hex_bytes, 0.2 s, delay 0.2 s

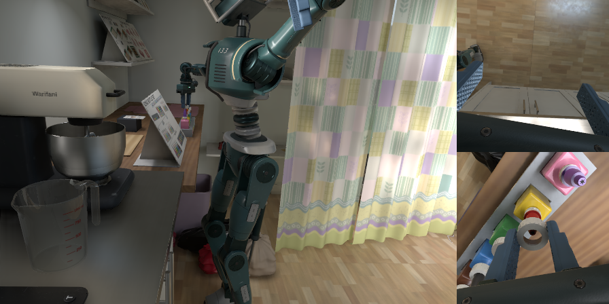R -229 313 1874, -1 100 0, -56 -1 -83, 32. L 148 -62 728, 32 95 -3, -8 0 -100, 110. Base. Camera 1321, 1 30 96, 100 -5 0

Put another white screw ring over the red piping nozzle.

7FF8018A2800800800CD7800800800800800800000800800800
